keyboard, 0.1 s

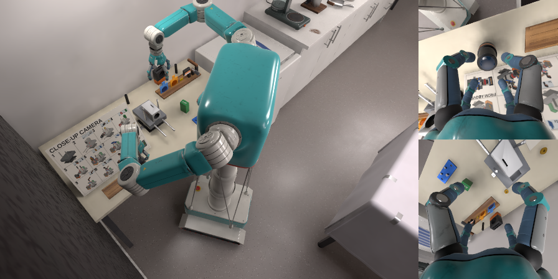R -216 927 1034, 0 100 -1, -71 0 70, 103, tips 0 -58 123, 58 0 123, 0 58 123, -58 0 123. L -307 1148 661, 0 100 0, -25 0 -97, 62, tips 0 38 123, 38 0 123, 0 -38 123, -37 0 123. Base. Camera 2064, 4 83 56, 100 -4 0

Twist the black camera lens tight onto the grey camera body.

R> x1 L> d1 f7 w1
